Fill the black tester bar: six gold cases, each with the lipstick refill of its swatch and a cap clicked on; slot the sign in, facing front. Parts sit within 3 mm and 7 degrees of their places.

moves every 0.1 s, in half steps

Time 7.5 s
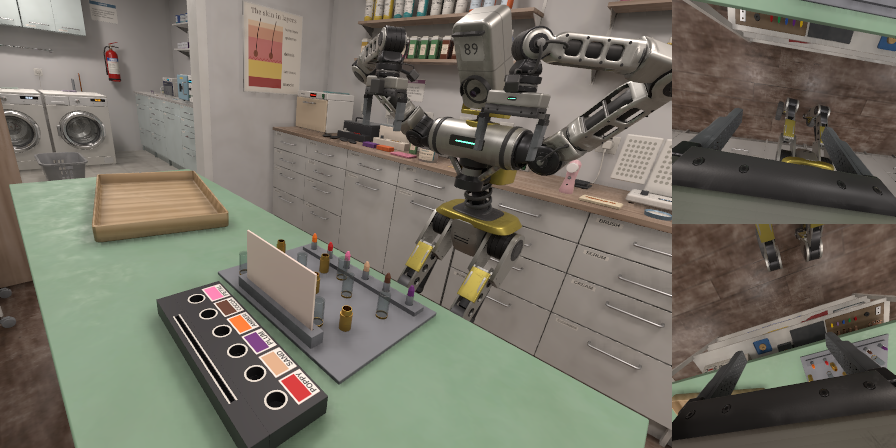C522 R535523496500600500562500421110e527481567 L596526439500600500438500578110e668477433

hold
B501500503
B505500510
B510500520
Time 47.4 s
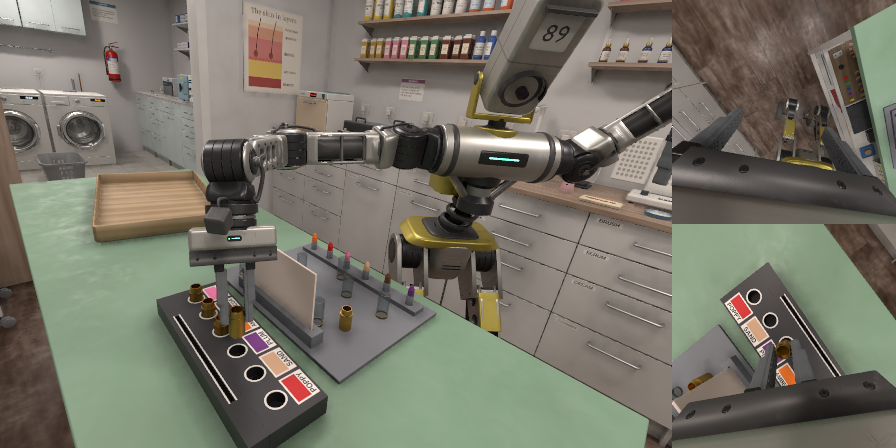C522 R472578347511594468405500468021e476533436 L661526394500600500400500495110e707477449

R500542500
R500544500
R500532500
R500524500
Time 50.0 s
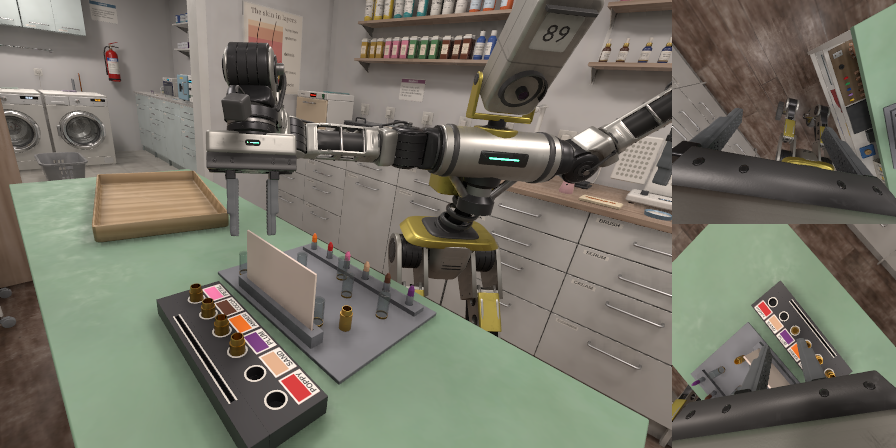C522 R477546355508593465403500477036e475527439 L661526394500600500400500495110e707477449

R554484583494526499500
R557506587495526497500
R554526583495524497500
R545552567495520497500e499500587
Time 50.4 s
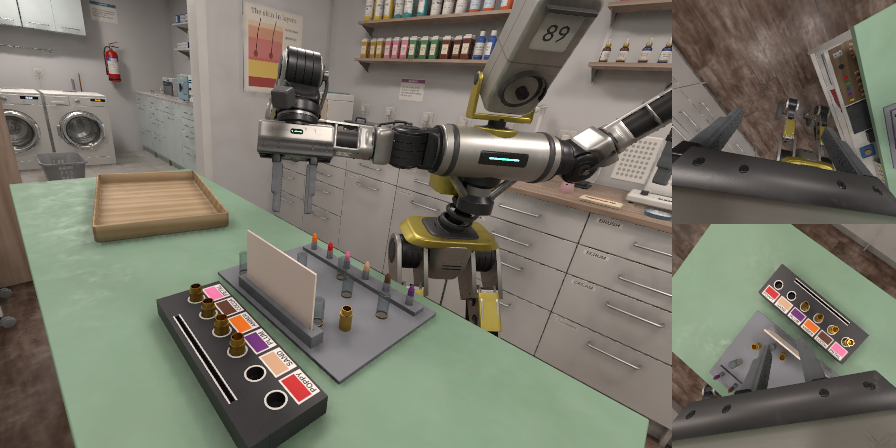C522 R488546373501591459400499495036e472527459 L661526394500600500400500495110e707477449

R532582547496512498500e503504573
R520602528499508497500
R510608516
R506602510
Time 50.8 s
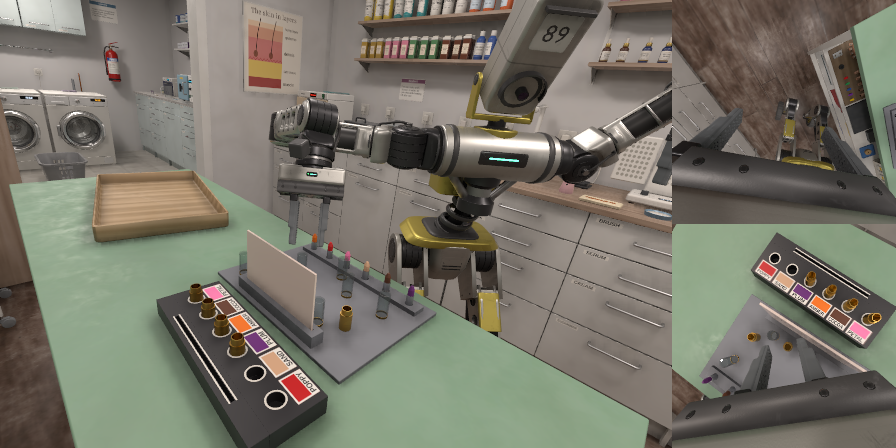C522 R493566380499591458400500503036e473527472 L661526394500600500400500495110e707477449

R504586504500500500500
R501564503
R499540502
R500522500
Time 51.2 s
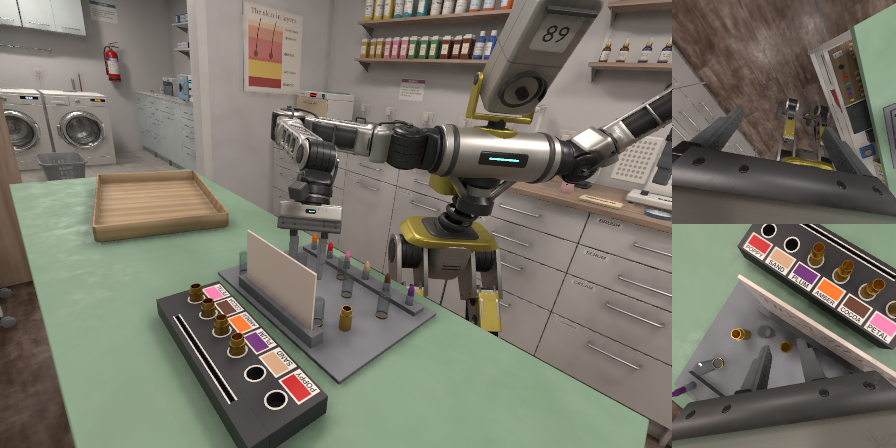C522 R493580381499591458400500503036e473525473 L661526394500600500400500495110e707477449

R500512500
R500506500
hold
hold
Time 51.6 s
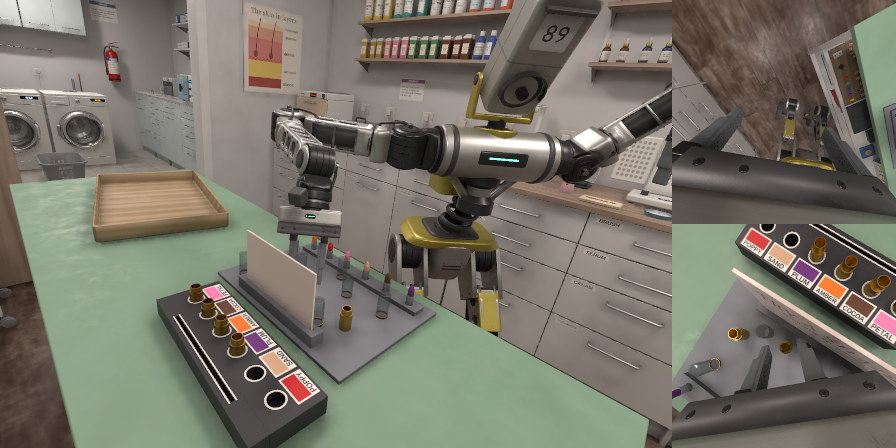C522 R493582381499591458400500503036e473525473 L661526394500600500400500495110e707477449

R500522500
R500542500
R500546500
R500534500
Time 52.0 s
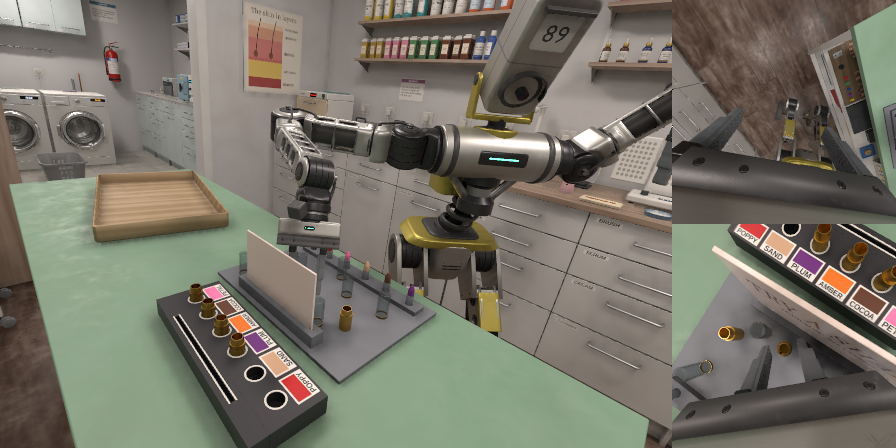C522 R493587381499591458400500503036e473525472 L661526394500600500400500495110e707477449

R500520500
R500510500
hold
hold
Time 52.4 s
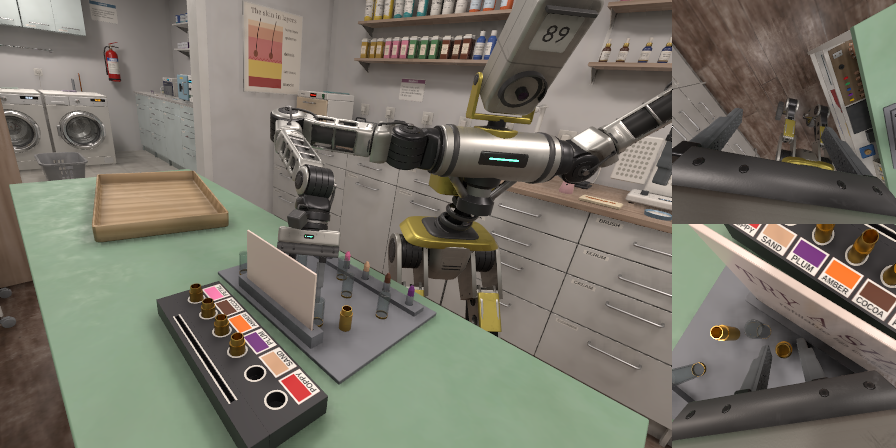C522 R493592381499591458400500502036e473525471 L661526394500600500400500495110e707477449

R498498499500500500464
hold
R500500500
hold
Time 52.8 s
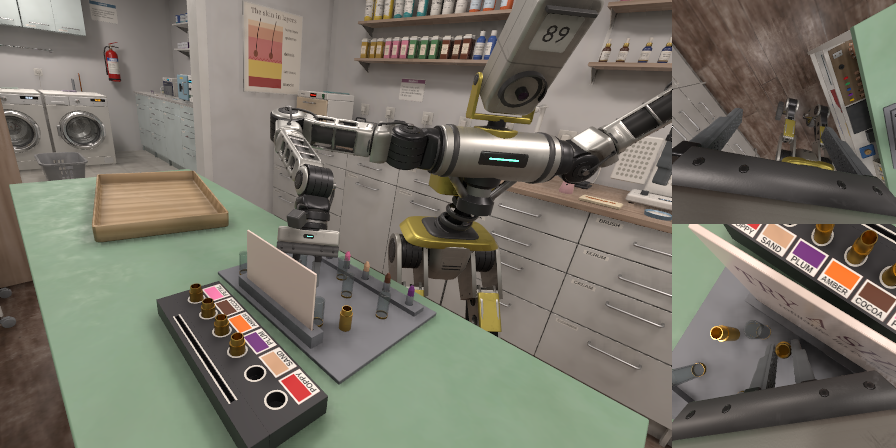C522 R493591381499591458400500502021e473525471 L661526394500600500400500495110e707477449

R500496500
R500474500
R500446500e502506510
R499418497500502500500e502508505
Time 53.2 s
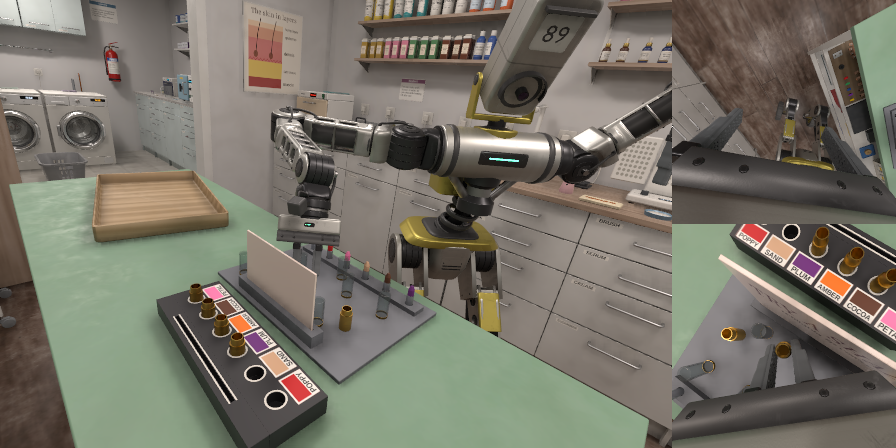C522 R493584381499591458400500503021e473525472 L661526394500600500400500495110e707477449

R499398493500504500500e499508497
R496390487500506500500
R494394477500510500500
R487418455500520500500
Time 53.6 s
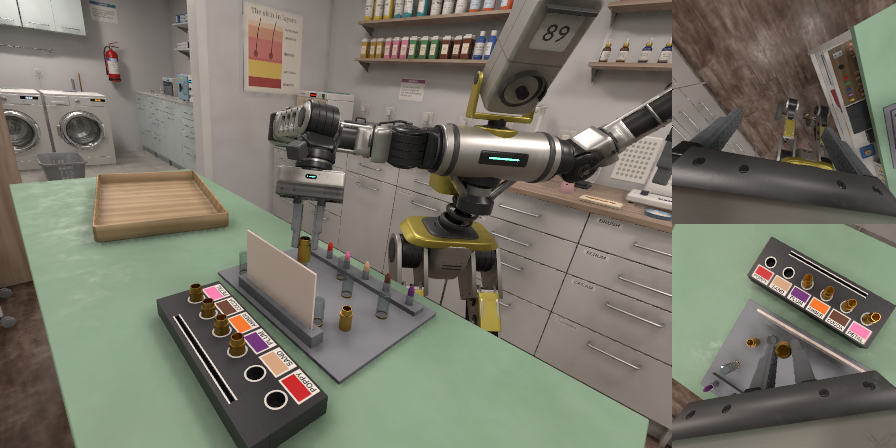C522 R492561377496591458400500509021e472527469 L661526394500600500400500495110e707477449

R480444434500530500500
R474472418500536500500
R472490412500540500500
R472500412500540500500
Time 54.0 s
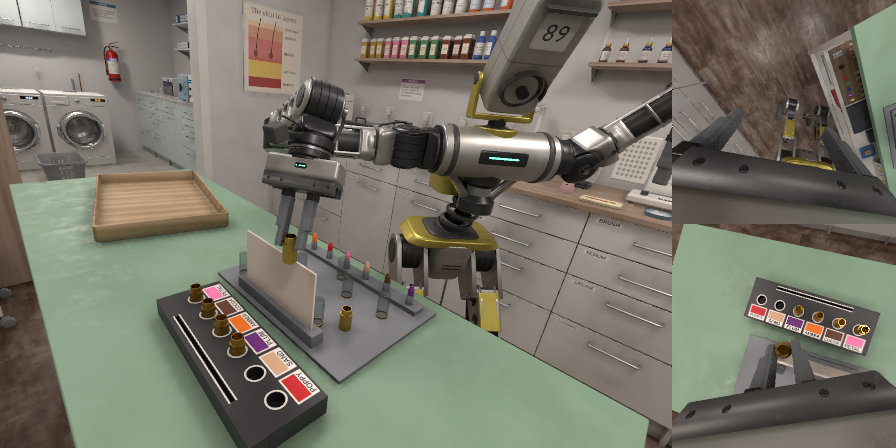C522 R488556362487591460405501532021e473528449 L661526394500600500400500495110e707477449

R472502414499540502500
R473506415499540502500
R474514418499538502500
R478544433499530502500
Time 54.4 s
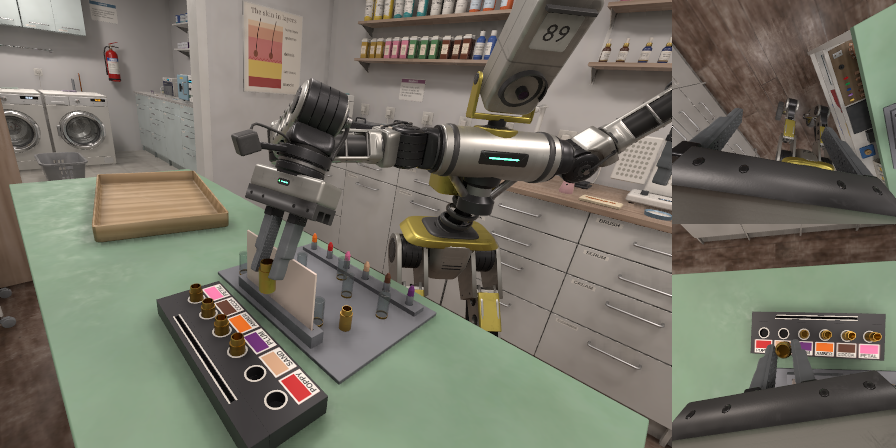C522 R482558342476591467420500560021e479529429 L661526394500600500400500495110e707477449

R482576451499522502500
R488588471499514502500
R495580488
R499556497
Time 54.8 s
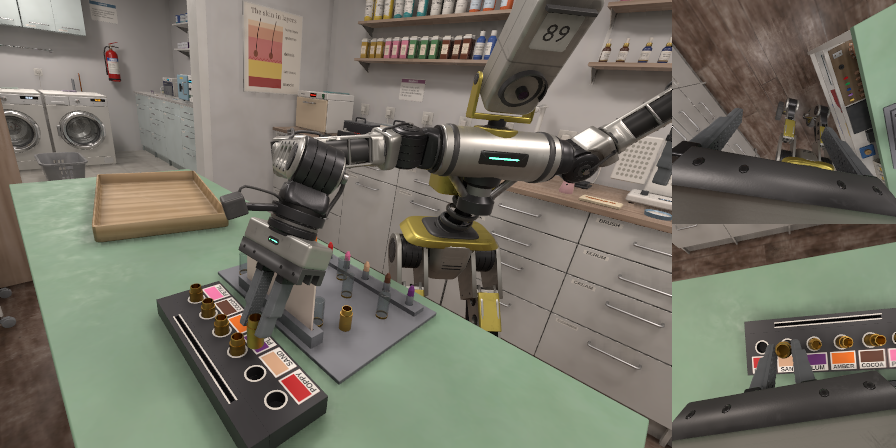C522 R480575337472591469425500566021e481534424 L661526394500600500400500495110e707477449

R498532499e497502505
R498516499
R499508502
hold
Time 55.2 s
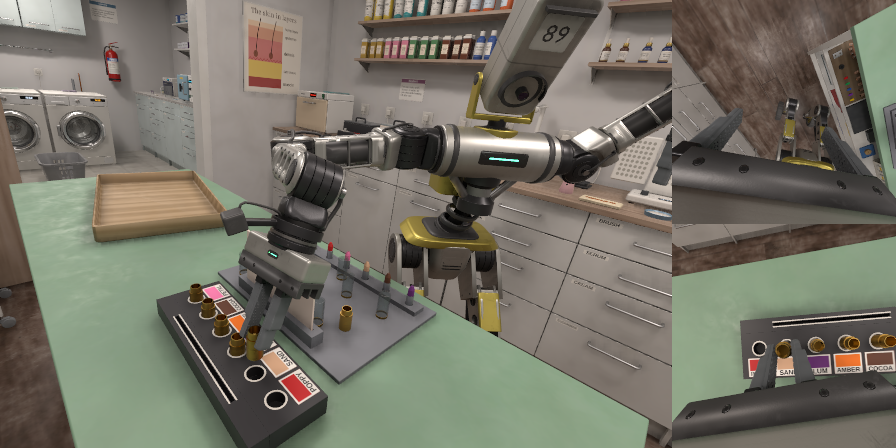C522 R480578337472591469425500566021e481534425 L661526394500600500400500495110e707477449

R500502500
hold
hold
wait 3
R500520500
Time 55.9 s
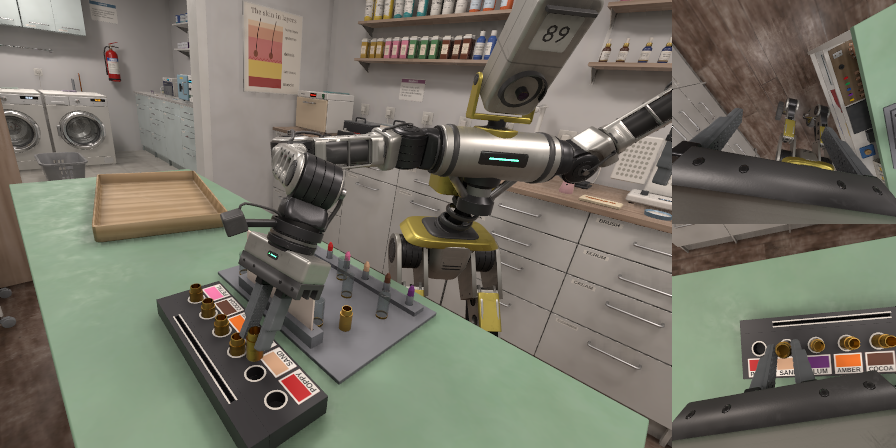C522 R480578337472591469425500566021e481534425 L661526394500600500400500495110e707477449

R500540500
R500544500
R500534500
R500526500
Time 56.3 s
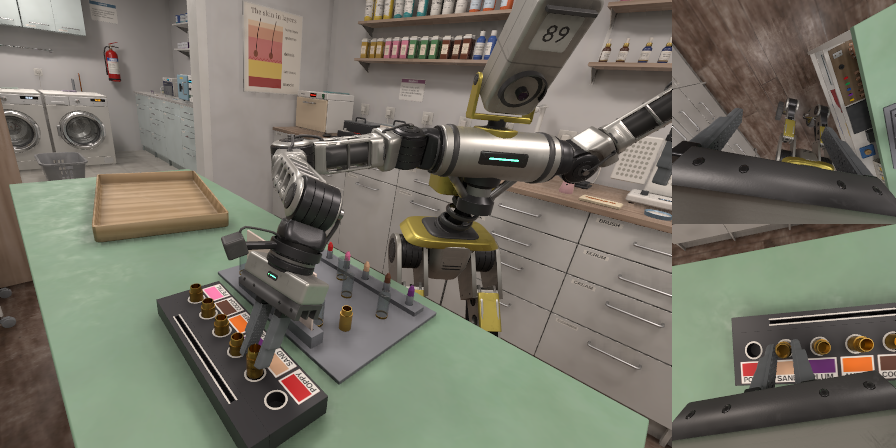C522 R480586337472591469425500566021e481536425 L661526394500600500400500495110e707477449

R500520500
R500514500
R500510500
hold
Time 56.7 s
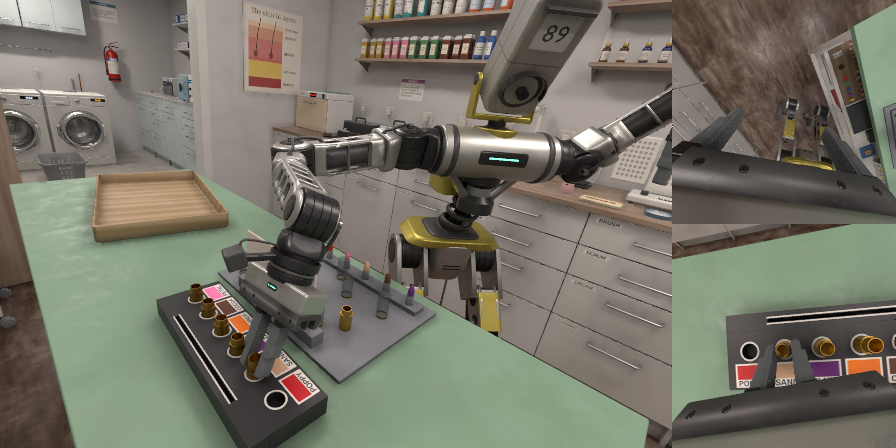C522 R480589337472591469425500566021e481537425 L661526394500600500400500495110e707477449

hold
hold
R500502500500500500515
hold
hold
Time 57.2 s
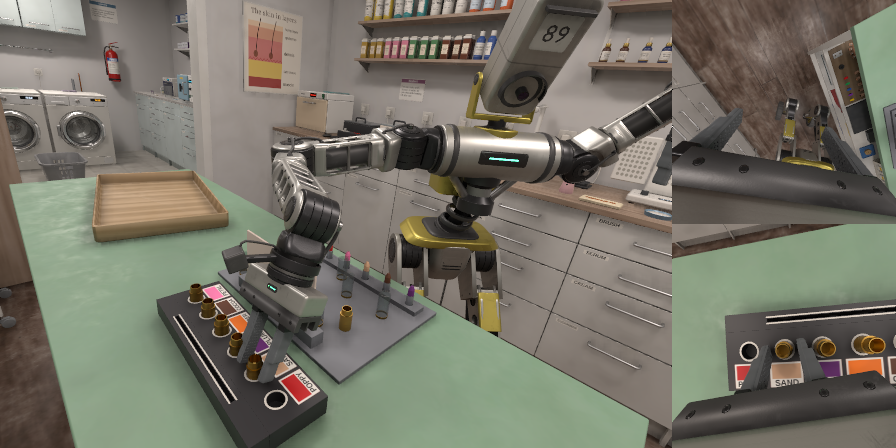C522 R480590337472591469425500566036e481538425 L661526394500600500400500495110e707477449

hold
R500486500
R500466500
R502440501
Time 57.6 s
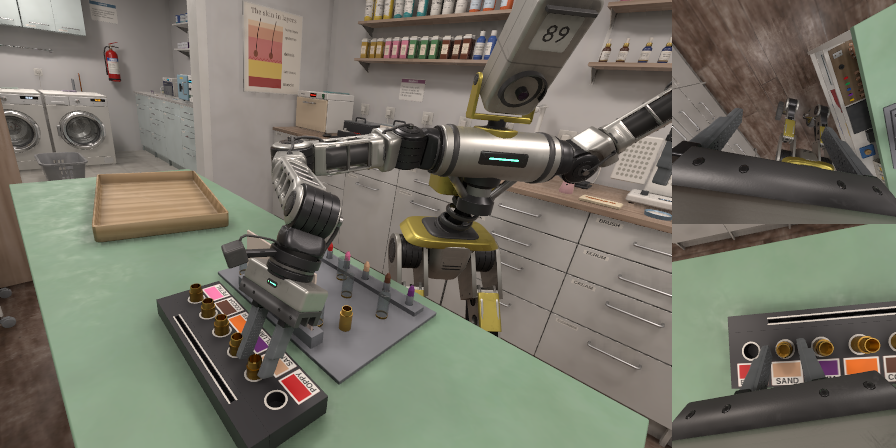C522 R480588337472591469425500566036e481537425 L661526394500600500400500495110e707477449

R504418504
R510406512
R518404518501498498500
R528410530504496497500
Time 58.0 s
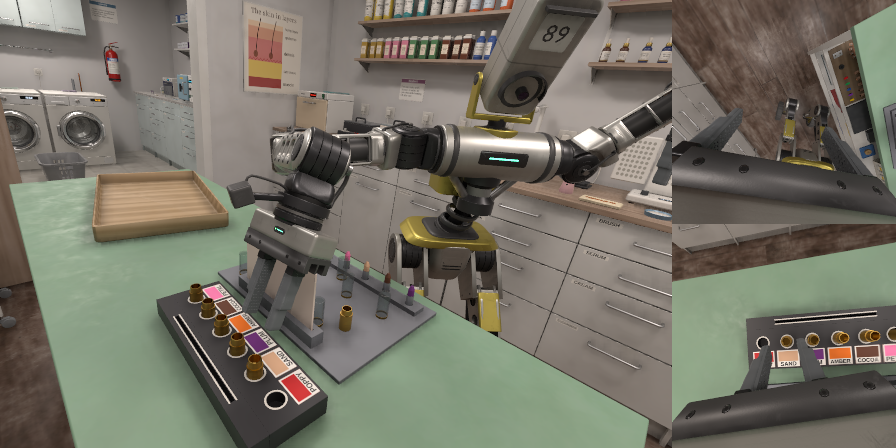C522 R481570339472591469425500566036e481532425 L661526394500600500400500495110e707477449

R540420540506494496500
R552438553507492495500
R563462565508490493500
R569486573508490493500
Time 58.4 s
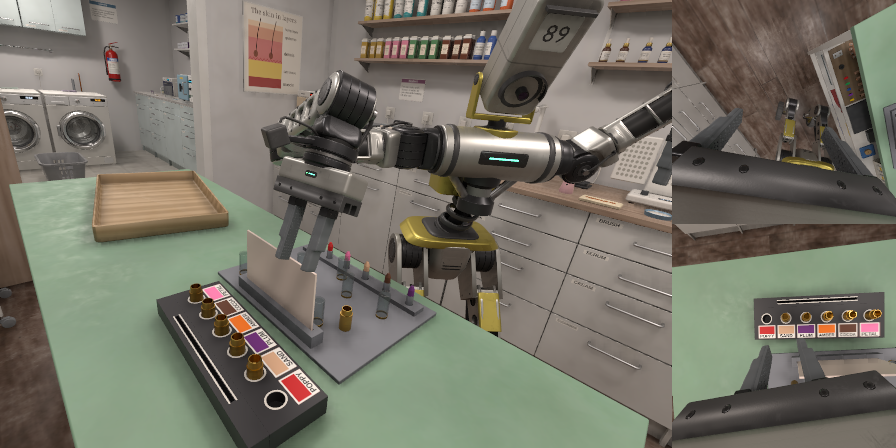C522 R492554350478593471421500561036e479529428 L661526394500600500400500495110e707477449

R571504573510488494500
R568526570511490492500
R562550565510490494500
R550572552509492496500
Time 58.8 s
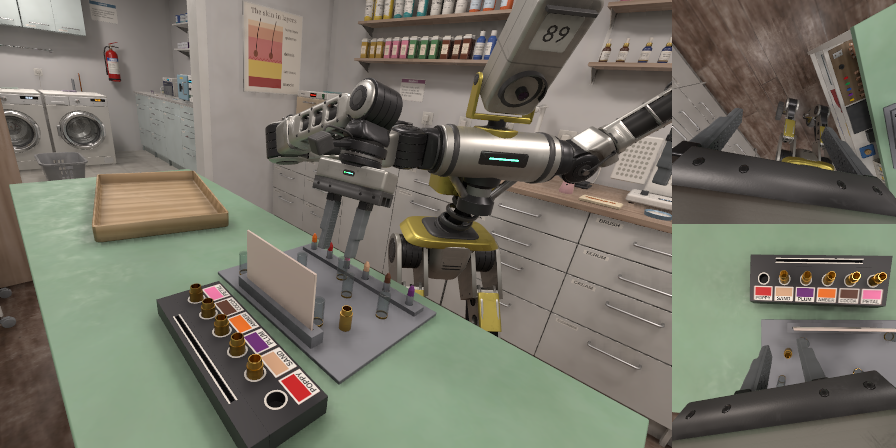C522 R506558365483595475416500555036e476529435 L661526394500600500400500495110e707477449

R537588539507494495500
R524588523
R512578513
R504560504
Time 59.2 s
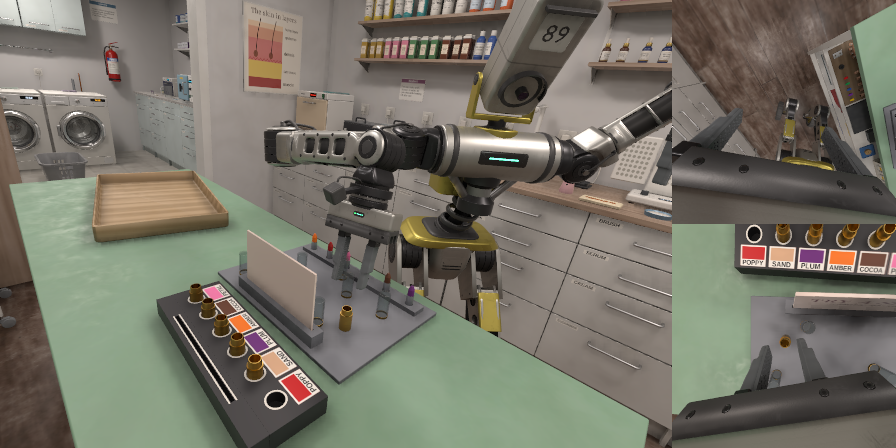C522 R512576371486596478415500553036e475532439 L661526394500600500400500495110e707477449

R502538501
R500522500
R500512500
R500506500
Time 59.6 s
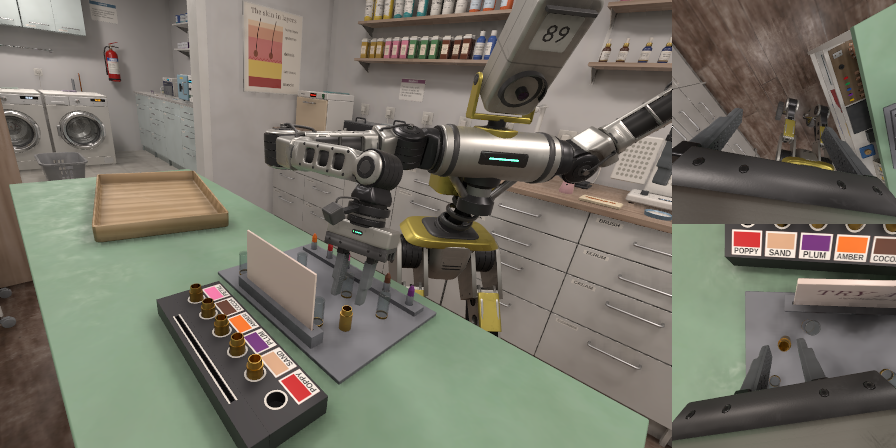C522 R512582371486597478415500553036e475533440 L661526394500600500400500495110e707477449

R500502500
hold
hold
R502522501e498494499
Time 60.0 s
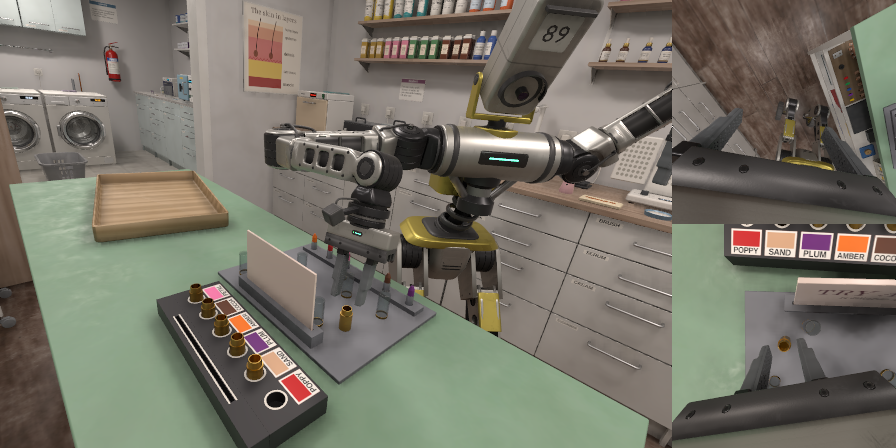C522 R512583371486597478415500553036e475533440 L661526394500600500400500495110e707477449

R503542499e501500498
R501542498
R500536500
R500522500
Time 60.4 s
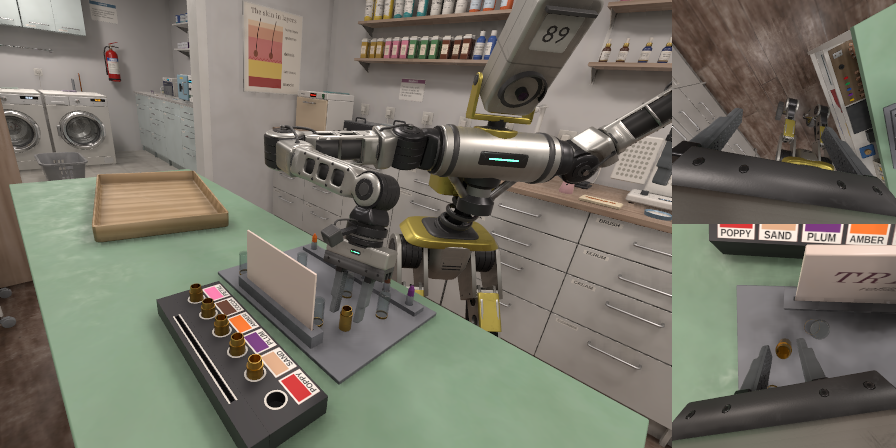C522 R512591371486597478415500553036e475534439 L661526394500600500400500495110e707477449

hold
hold
R500500500500500500464
hold
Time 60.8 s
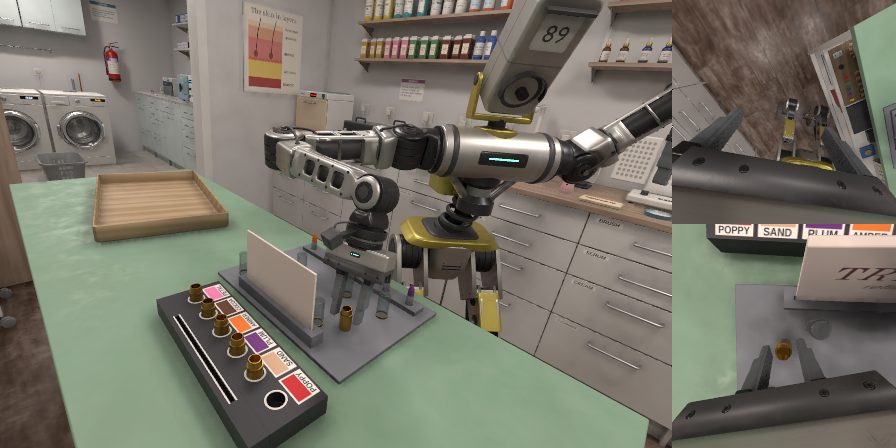C522 R512592371486597478415500553021e475534439 L661526394500600500400500495110e707477449

hold
hold
R500496500
R501476498
R500452496500498500500
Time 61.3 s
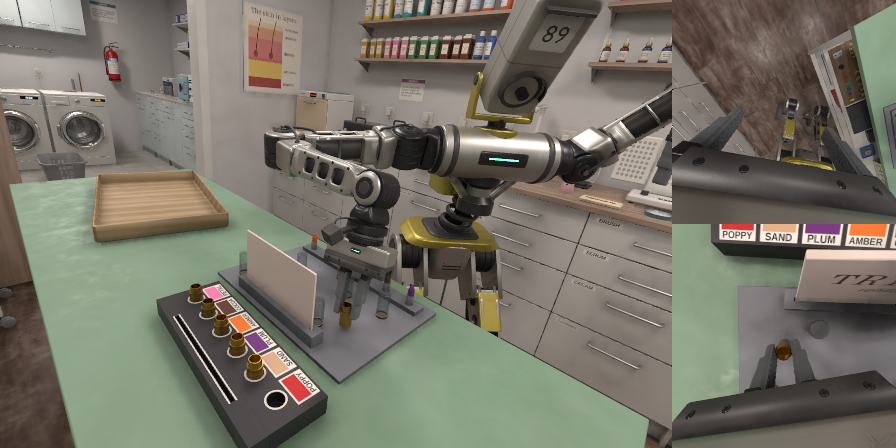C522 R512588371486597478415500553021e475534439 L661526394500600500400500495110e707477449

R492430485500496500500
R483418471500494500500
R473426451500488500500
R463442432500484500500
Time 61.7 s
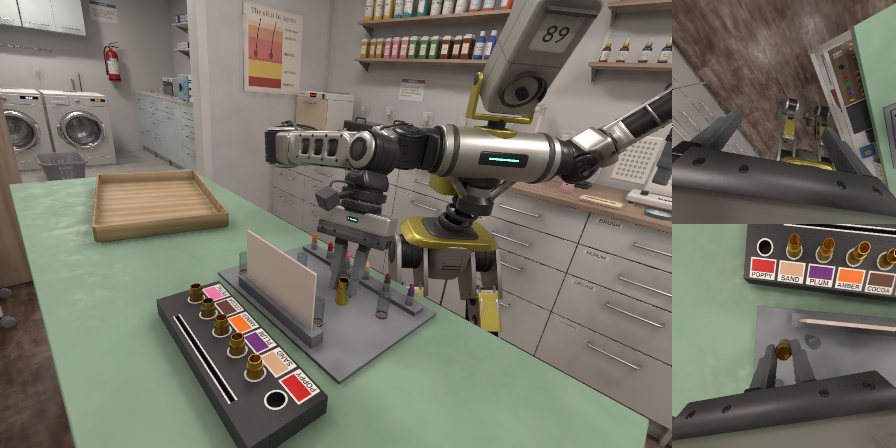C522 R508573363488597477412500547021e476532436 L661526394500600500400500495110e707477449

R454466419500482500500
R450482412500480500500
R449496410499478502500
R450502408499480502500
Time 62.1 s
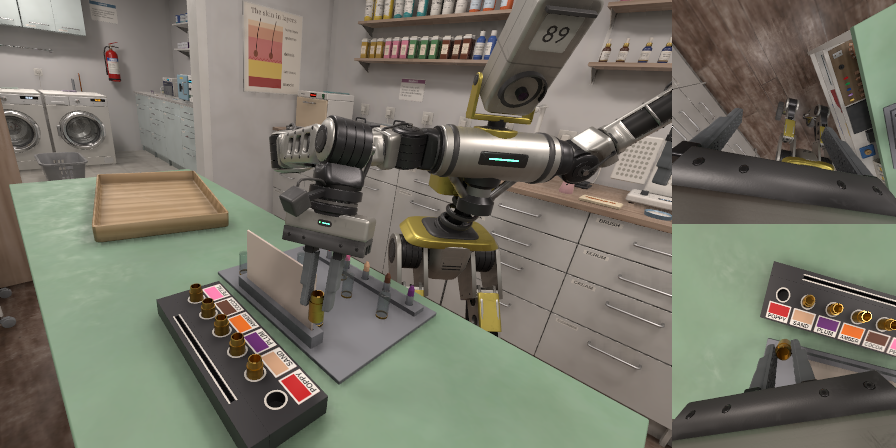C522 R499569346492597477406500535021e480532426 L661526394500600500400500495110e707477449

R453508411497480501500
R455516419497482501500
R463526439499486502500
R474534458499490502500
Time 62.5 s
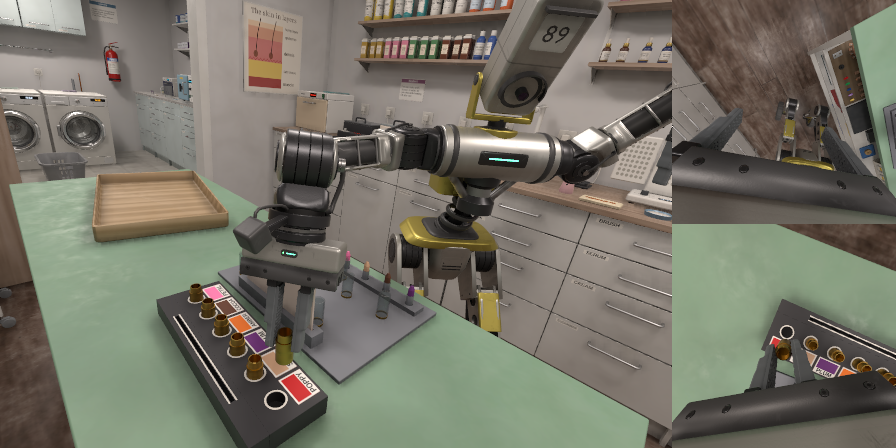C522 R490573329495597476402501521021e488533414 L661526394500600500400500495110e707477449

R487532478
R495526493
R500516500499500502500
R500510500
